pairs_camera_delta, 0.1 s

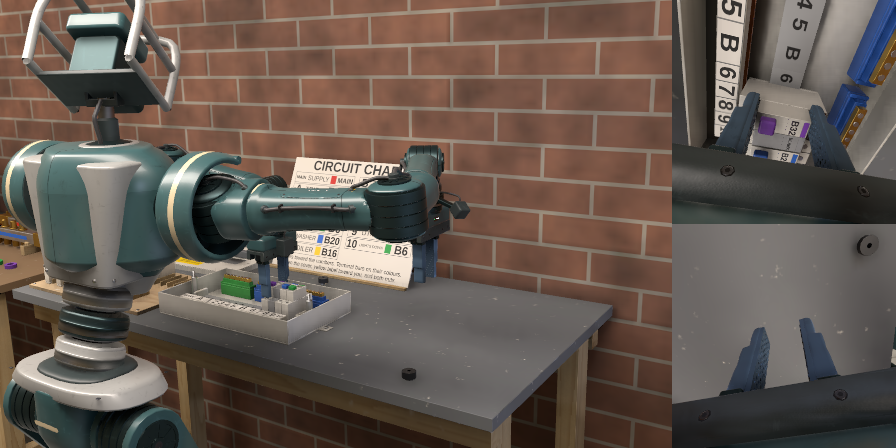R 166 92 1451, 3 97 23, -58 20 -79, 30. L -130 136 1652, 4 97 23, 58 -20 79, 46. Base. Camera 569, -3 -97 -23

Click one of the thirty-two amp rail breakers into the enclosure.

R: position x=+0 y=+0 z=+0 | L: position x=-1 y=-1 z=+0 grip=+13 | base forward=+0 left=+0 turn_left=+0.0
